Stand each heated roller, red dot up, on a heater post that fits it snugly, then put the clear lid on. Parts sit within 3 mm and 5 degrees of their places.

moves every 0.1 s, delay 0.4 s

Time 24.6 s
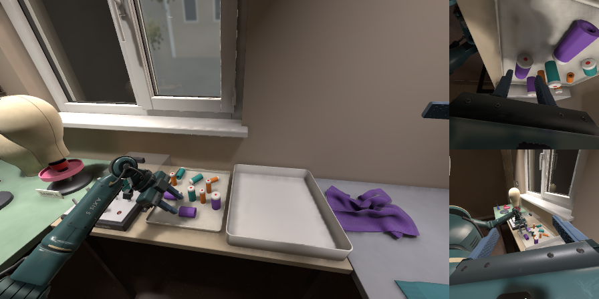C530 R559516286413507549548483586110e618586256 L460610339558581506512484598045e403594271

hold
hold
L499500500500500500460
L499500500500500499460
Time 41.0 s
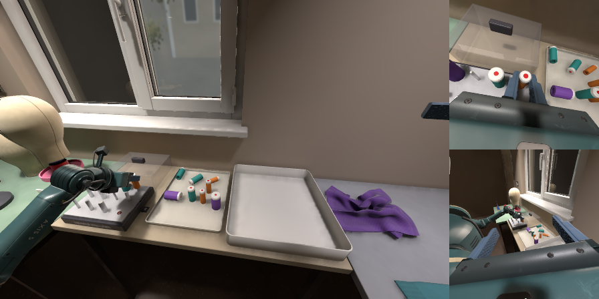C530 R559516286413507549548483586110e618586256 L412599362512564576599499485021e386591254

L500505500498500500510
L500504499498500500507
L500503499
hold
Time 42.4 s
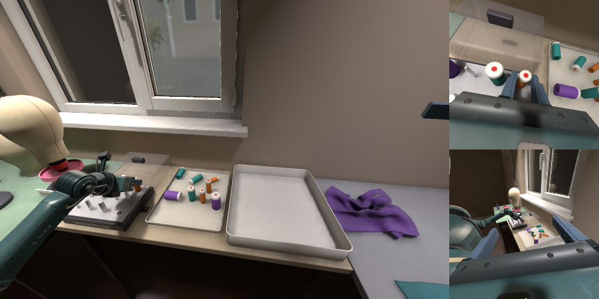C530 R559516286413507549548483586110e618586256 L412602362512565575599499485028e387592253

L540483495500509500500
L552493494500512500500e514506515
L558501494500513500500
L558505494501513500500
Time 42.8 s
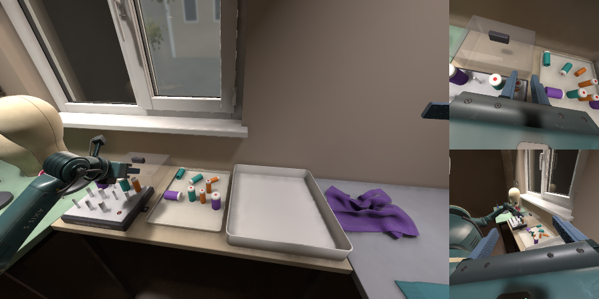C530 R559516286413507549548483586110e618586256 L416587362513565575598499483028e386588258

L555513493501513500500
L552522493500513500500
L549529494500512500500
L545530495500510500500
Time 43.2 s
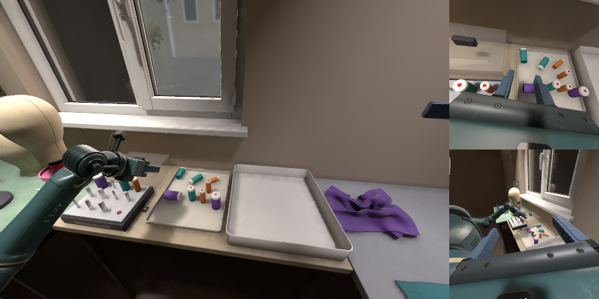C530 R559516286413507549548483586110e618586256 L437584359525565572594500467041e390589264

L534523496500508500500
L520514497500505500500
L508507499
hold
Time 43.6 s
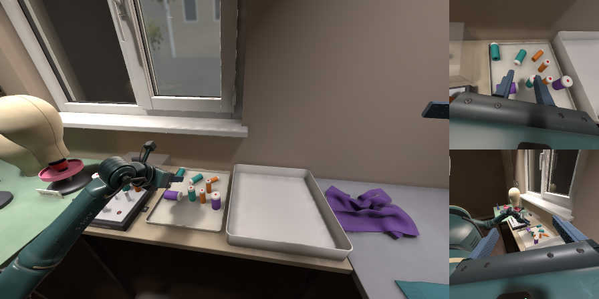C530 R559516286413507549548483586110e618586256 L458594356538564567587500451041e398593267

L500500500
hold
hold
hold
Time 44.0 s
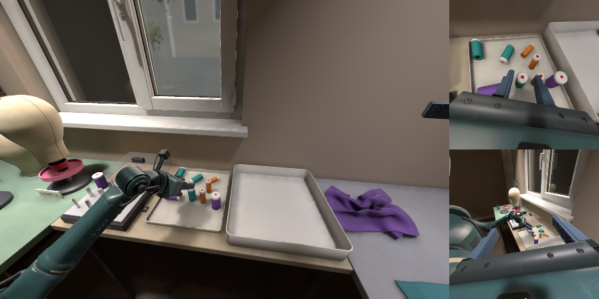C530 R559516286413507549548483586110e618586256 L466599355541564564584500446041e402597267

hold
L499499500
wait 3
L502500503
L504502506
L506509508
L506517508
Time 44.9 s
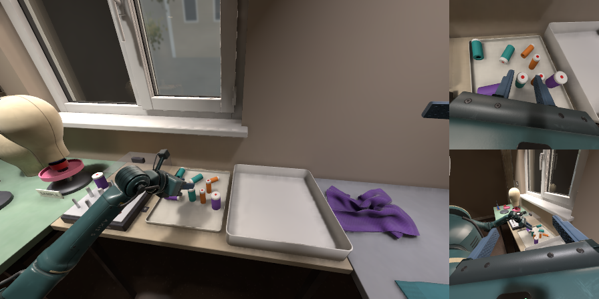C530 R559516286413507549548483586110e618586256 L466599355541564564584500446041e401597267

L504525506
L502528502
L500522500
L499514500
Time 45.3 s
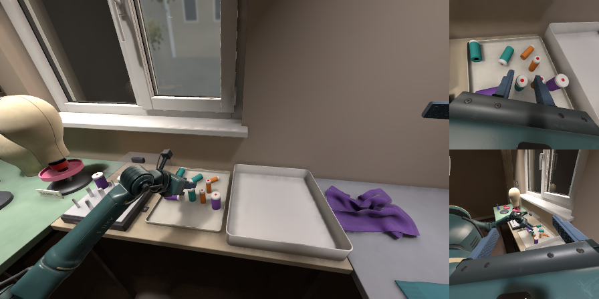C530 R559516286413507549548483586110e618586256 L467601358542564564584500446041e403597268

hold
L500502500
hold
L500500500500500500460
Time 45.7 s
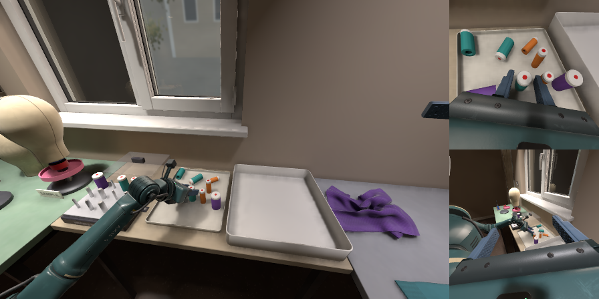C530 R559516286413507549548483586110e618586256 L468611359542564564584500446041e405600265

hold
hold
L500501500
hold
hold
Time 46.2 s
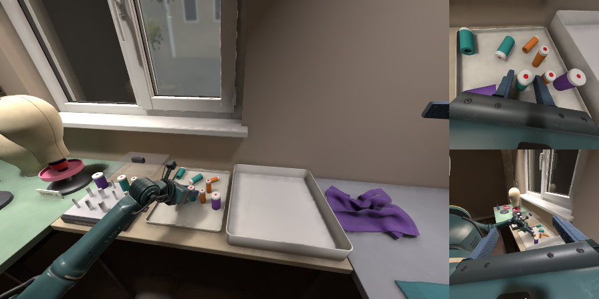C530 R559516286413507549548483586110e618586256 L468612359541564564584500446037e405600265

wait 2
L500495500
L498487499
L489471497500498500500
L479459494500495500500
L469455491501493500500
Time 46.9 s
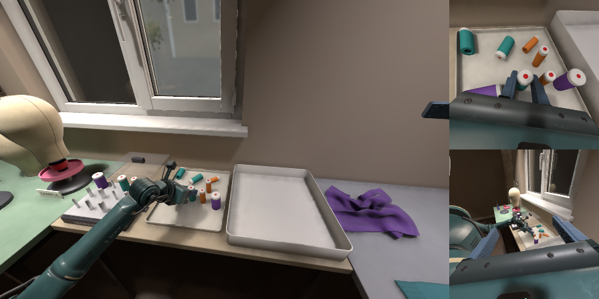C530 R559516286413507549548483586110e618586256 L468612359541564565584500446028e405600265

L464458488500493500500e481487496
L460460487500492500500
L458462487500491500500
L454471486500490500500
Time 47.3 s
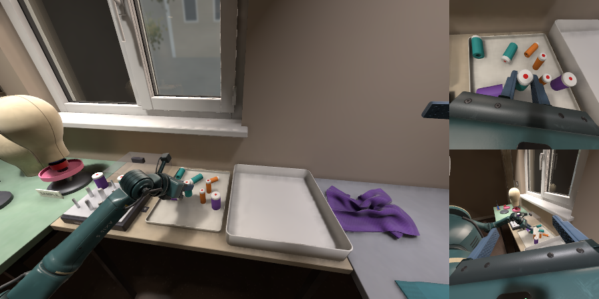C530 R559516286413507549548483586110e618586256 L463601357539564566586500449028e401597266

L450481484500489500500
L446493483500489500500
L445501482500488500500
L446506483500488500500
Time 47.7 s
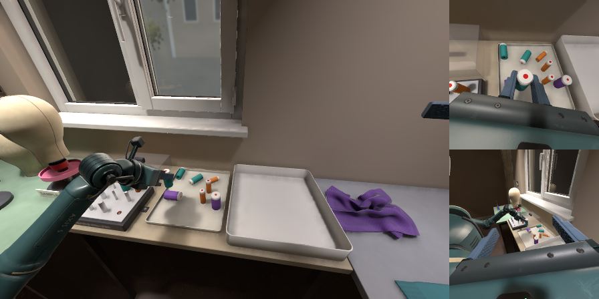C530 R559516286413507549548483586110e618586256 L447585352531564570591500459028e393591264

L450507484500489500500e484495463
L464506488499493500500
L479504493499496500500
L491501498
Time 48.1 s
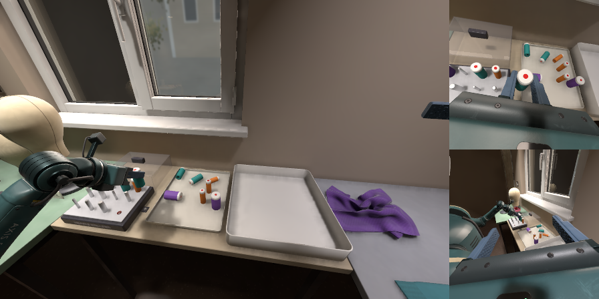C530 R559516286413507549548483586110e618586256 L426580345520564574597500474028e382587252

L497501500500499501500
hold
L500500500
L501500501
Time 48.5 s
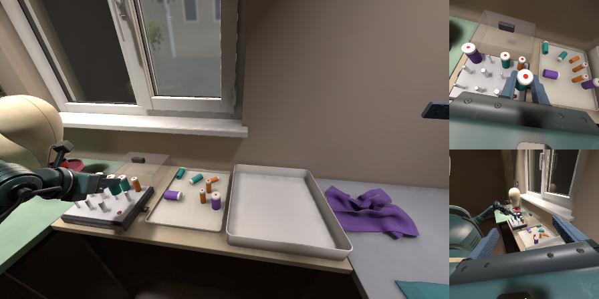C530 R559516286413507549548483586110e618586256 L410582340512564576599500485028e377585240

L501501506
L501502512
L502505518
L503509520
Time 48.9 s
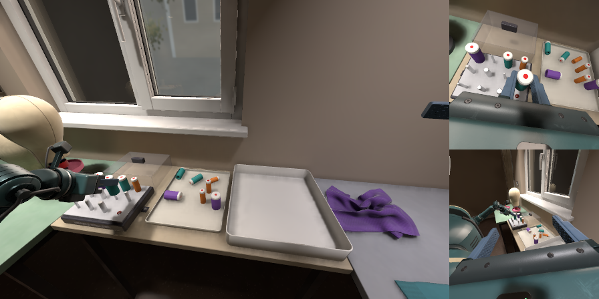C530 R559516286413507549548483586110e618586256 L409583340511565576599501486028e377585240

L503513515
L501515508
L500515503
L500516501
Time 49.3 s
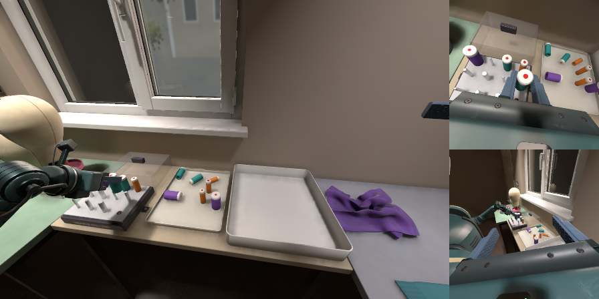C530 R559516286413507549548483586110e618586256 L410584345511565576599501486028e378586244

L500518500
L500519500
L500522500
L500525500
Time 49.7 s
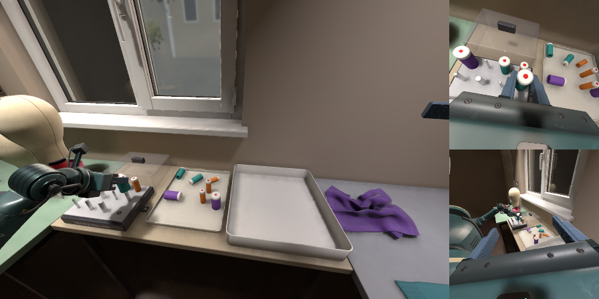C530 R559516286413507549548483586110e618586256 L410589349511564576599501486028e380588245

L500525501
L500522502
L500516502
L500511502
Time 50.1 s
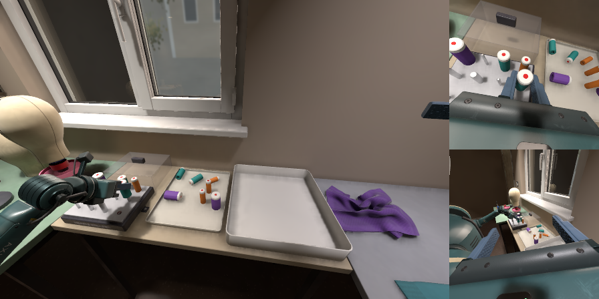C529 R559516286413507549548483586110e618586256 L410596349511564576599501486028e381591243

L499508501
L499504500499500501510
L499503500498500501507
L499502500
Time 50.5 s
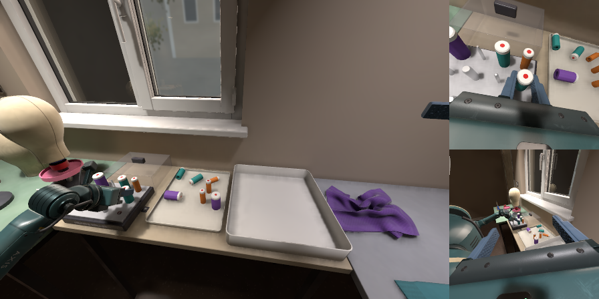C529 R559516286413507549548483586110e618586257 L411602350511564576599501485028e382593241

L501498500500500500500
L501499499
hold
hold
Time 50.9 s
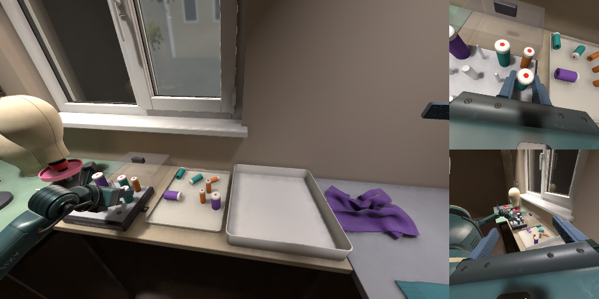C530 R559516286413507549548483586110e618586256 L410603349511564576599501485036e382592240

hold
hold
L500495500500499499500
L500487500499498498500
